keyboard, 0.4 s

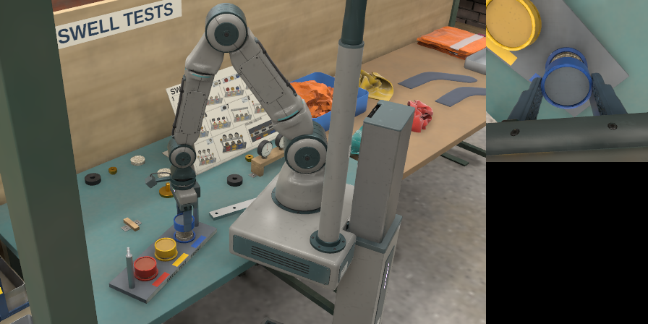R -143 1054 1390, 0 100 0, -35 0 94, 57. Base. Camera 1967, 1 53 85, 100 -2 0

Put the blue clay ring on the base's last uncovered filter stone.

> a1 f22 s1 x11
